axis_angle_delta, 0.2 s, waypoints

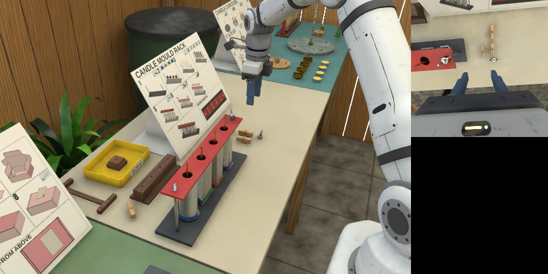R 524 -413 184, -1 0 -100, 11 -99 -1, 53. Base. Camera 150 509 686, 42 -72 -55, -86 -51 1

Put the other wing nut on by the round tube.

position: -0.5 -3.7 -3.5; rotation: -0.87 -0.39 -0.30 0.2
base: 0.0 0.0 0.0
